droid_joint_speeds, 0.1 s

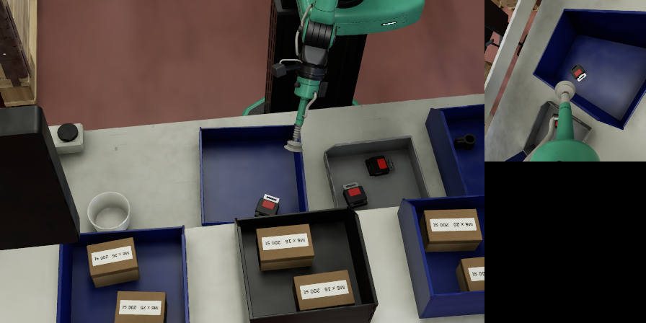R joints 24 -2 25 128 -6 -11 -133, 472 -179 169, 60 -25 -76, -76 -48 -44, 40. Torso joints 755. Camera 1450 -440 1742, -52 7 -85, 12 99 1

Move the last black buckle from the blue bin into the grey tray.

[0.12, 0.75, -0.09, -0.62, -0.43, 0.62, 0.47, 0.00, -0.007]
